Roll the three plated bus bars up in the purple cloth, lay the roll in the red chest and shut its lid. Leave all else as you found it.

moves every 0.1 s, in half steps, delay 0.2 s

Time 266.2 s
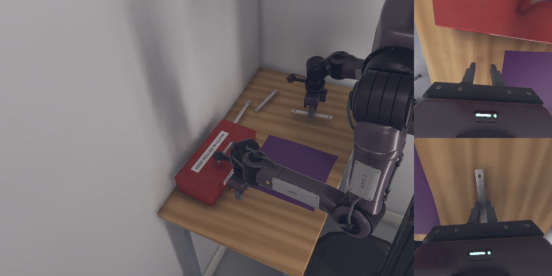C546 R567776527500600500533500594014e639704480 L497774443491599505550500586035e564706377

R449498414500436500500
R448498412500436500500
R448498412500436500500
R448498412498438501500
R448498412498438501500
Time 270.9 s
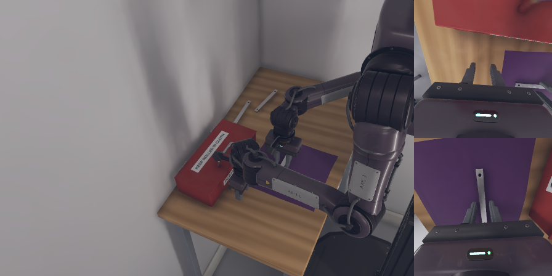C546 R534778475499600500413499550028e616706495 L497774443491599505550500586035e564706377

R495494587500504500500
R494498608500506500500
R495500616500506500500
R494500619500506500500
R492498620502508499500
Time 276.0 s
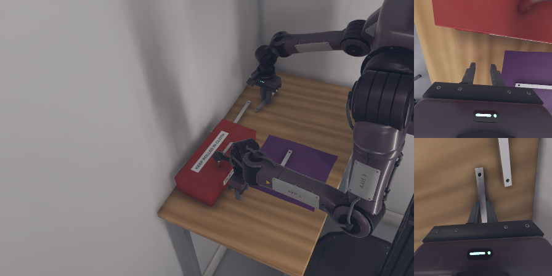C546 R528782560500600500423500564014e598691524 L497774443491599505550500586035e564706377

R503478496
R502464495
R504458486
R504466466500498500500
R505480443500496500500
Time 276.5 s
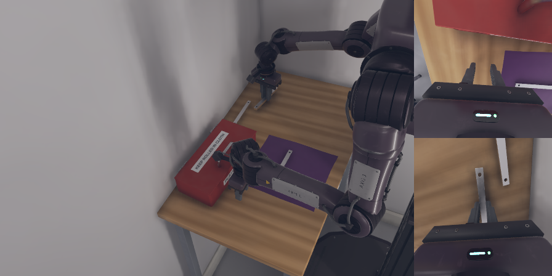C546 R528777560500600500423500564014e599692523 L497774443491599505550500586035e564706377

R507490412500494500500
R509496391500494500500
R511498381500494500500
R510498379499494498500
R510500379499492498500
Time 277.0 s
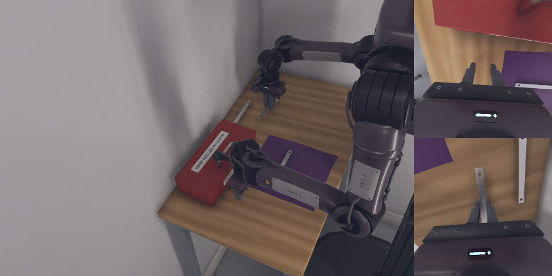C546 R530773538500600501421499561014e606699513 L497774443491599505550500586035e564706377

R509500382500492500500
R510498379498494501500
R510498379498494501500
R511500381500492500500
R511500385500492500500
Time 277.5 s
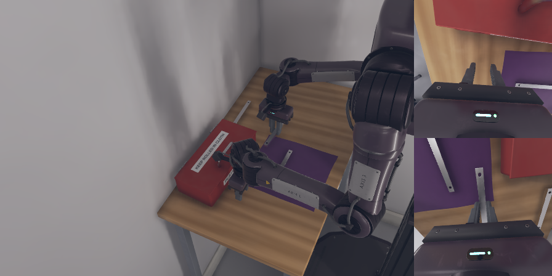C546 R532773504500600500417500555014e613705499 L497774442491599505550500586035e564706377

R509506398
R506510419498496501500
R506506447
R504500470500498500500
R502498487
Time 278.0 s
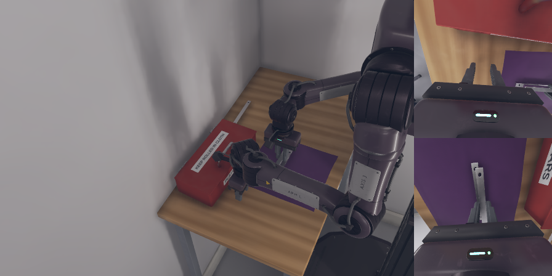C546 R534775476500600500414500551014e616706494 L497774442491599505550500586035e564706377

hold
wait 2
R503498501
R504500503
R505500504
hold
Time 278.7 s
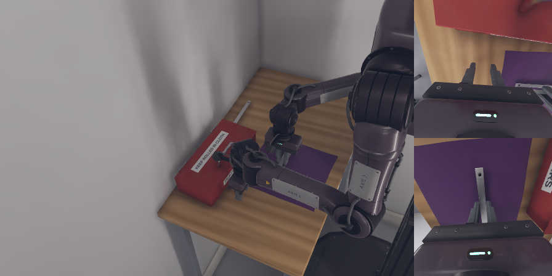C546 R534775474500600501413500550014e615706494 L497774442491599505550500586035e564706377

hold
hold
R502502499
R501506497
R499512498498500501500
R500514500
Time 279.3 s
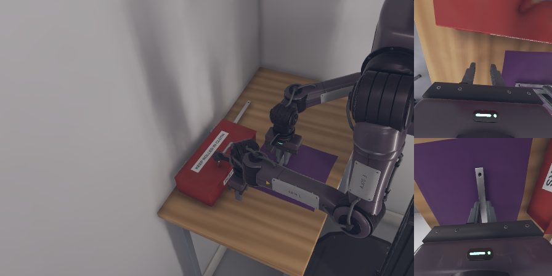C546 R534776475500600501413500550014e616706494 L497774442491599505550500586035e564706377

R502510499
R502504499500500500514
R503500501
hold
hold
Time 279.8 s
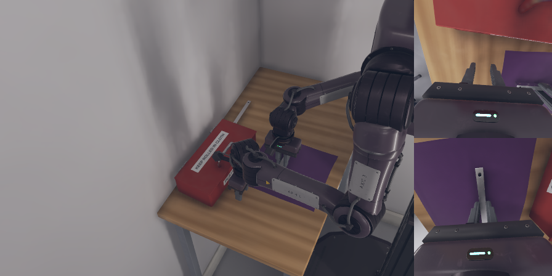C546 R534779475500600500413500550014e614705496 L497774442491599505550500586035e564706377

hold
hold
hold
hold
hold
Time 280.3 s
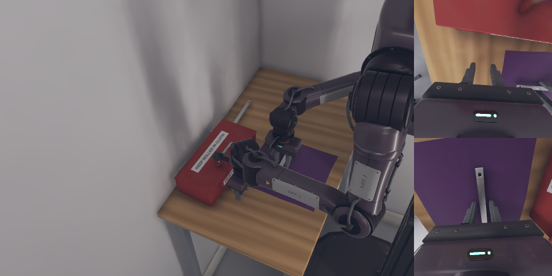C546 R534779475500600500413500550028e615705496 L497774442491599505550500586035e564706377

hold
L503498501
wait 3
R502490499
R502480499500500500534
R500468504
R499462512
R493470533
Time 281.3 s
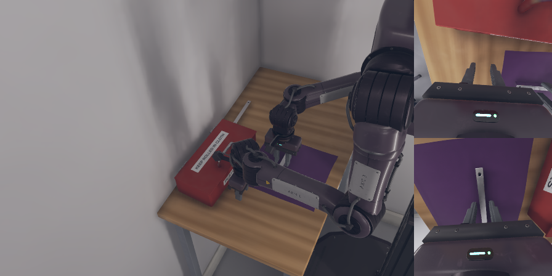C546 R534776475500600500413500550028e615706495 L497774443491599505550500586035e564706377

R486486558500498500500
R475494588
R468498613500498500500
R459500622
R453498623500498500500
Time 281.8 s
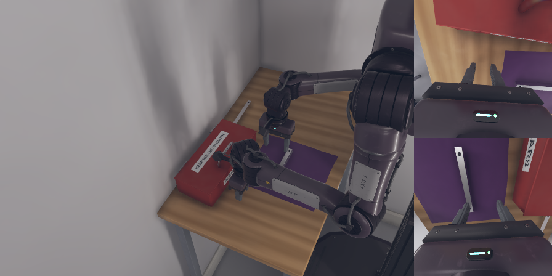C546 R529771491500600500413500549062e613706492 L497773442491599505550500586035e564706377

R450498618
R449498612
R450498609
R450500602
R460512585
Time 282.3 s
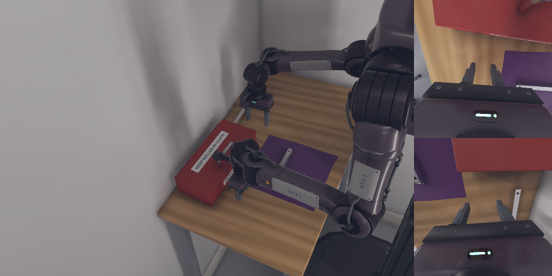C546 R515771524501600499412501548062e597699507 L497773443491599505550500586035e564706377

R470524566
R483526541
R493518517
R500510504
hold
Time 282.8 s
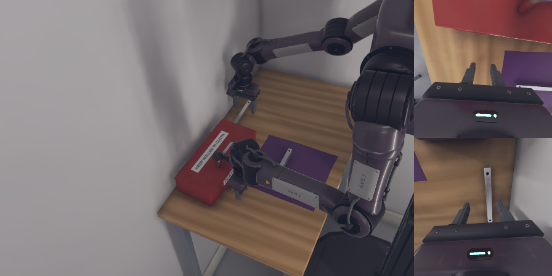C546 R506777543501600499412501548062e581685519 L497774443491599505550500586035e564706377

hold
hold
hold
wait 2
R503496494
hold
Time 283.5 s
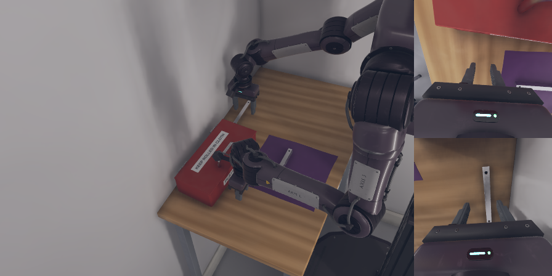C546 R506778544500600499412500548062e580684519 L497774443491599505550500586035e564706377

R505496497
hold
hold
R504504498
R504508498
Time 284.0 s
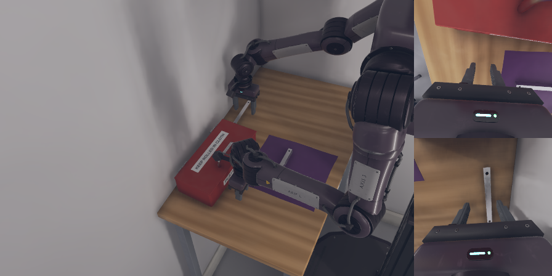C546 R506777543500600499412500548062e580684519 L497773443491599505550500586035e564706377

R503514496503500501500
R502518499
R504514498
R502506499
hold
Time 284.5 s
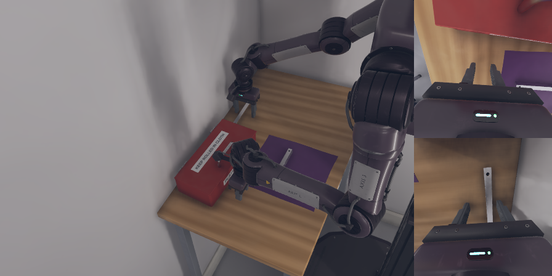C546 R506782543500600500412500548062e578683518 L497773443491599505550500586035e564706377

hold
R505496497500500500460
R506496499500502500460
R504496498500502500460
hold
R504498498500500500460
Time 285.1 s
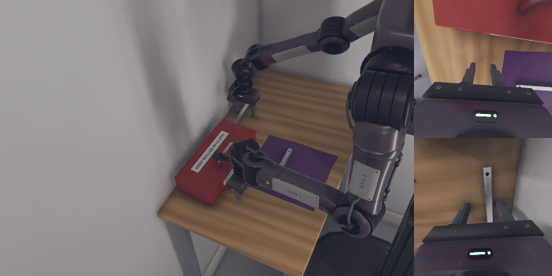C546 R506782543500600500413500549062e578683518 L497773443491599505550500586035e564706377

R505498497500500500466
hold
hold
hold
hold
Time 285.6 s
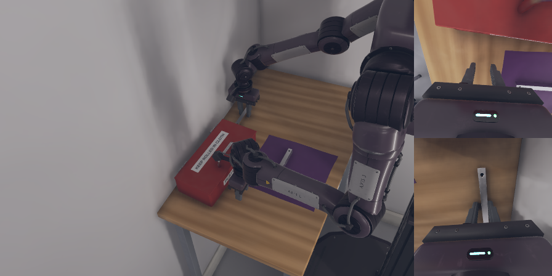C546 R506782543500600500413500549017e577683517 L497774443491599505550500586035e564706377

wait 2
R504488498
R504476498
R502460499
R505448497
R517454486
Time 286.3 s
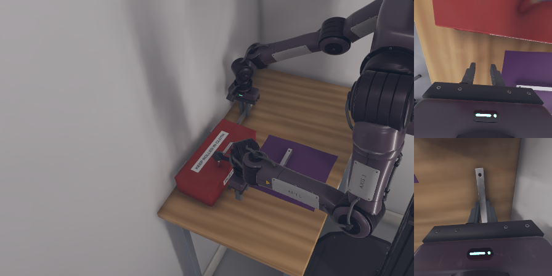C546 R506780543500600500413500549014e579684518 L497774443491599505550500586035e564706377

R531468474
R552484454
R571494434
R576498414
R569498397
